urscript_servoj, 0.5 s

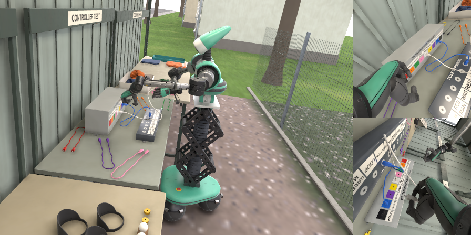R joints 60 34 -102 133 -31 -75 19, 386 36 996, 93 -15 -34, 21 96 15, 2, tips 18 35 106, 19 58 107, 6 45 62, -10 42 56, -22 42 51. L joints 92 80 -91 82 124 -64 -32, 486 410 1040, -16 -26 -95, -87 50 1, 15, tips 17 -26 106, 17 -68 108, 6 -44 74, -10 -40 66, -21 -39 59. Torso joints 319. Base. Camera 249 2080 1646, -3 -93 -36, -99 -2 13
servoj([1.0413, 0.5999, -1.7833, 2.3214, -0.5459, -1.3018, 0.3311]) # right
rq_move(250) # right
set_thumb([0.018, 0.035, 0.106]) # right
set_index([0.019, 0.058, 0.107]) # right
set_middle([0.006, 0.045, 0.062]) # right
set_ring([-0.010, 0.042, 0.056]) # right
set_little([-0.022, 0.042, 0.051]) # right
servoj([1.5978, 1.4004, -1.5919, 1.4246, 2.1647, -1.1098, -0.5534]) # left
rq_move(216) # left
set_thumb([0.017, -0.026, 0.106]) # left
set_index([0.017, -0.068, 0.108]) # left
set_middle([0.006, -0.044, 0.074]) # left
set_ring([-0.010, -0.040, 0.066]) # left
set_little([-0.021, -0.039, 0.059]) # left
set_torso([0.319])
set_base([0.000, 0.000, 0.0000])

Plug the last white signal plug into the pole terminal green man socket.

servoj([1.0429, 0.6284, -1.9081, 2.2588, -0.7346, -1.2363, 0.3253]) # right
rq_move(255) # right
set_thumb([0.021, 0.058, 0.090]) # right
set_index([0.023, 0.036, 0.092]) # right
set_middle([0.006, 0.045, 0.063]) # right
set_ring([-0.011, 0.042, 0.056]) # right
servoj([1.5953, 1.3993, -1.5934, 1.4235, 2.1654, -1.1072, -0.5554]) # left
rq_move(217) # left
set_middle([0.006, -0.043, 0.074]) # left
set_ring([-0.010, -0.040, 0.065]) # left
set_little([-0.021, -0.040, 0.059]) # left
set_torso([0.320])
set_base([0.000, 0.000, -0.0001])
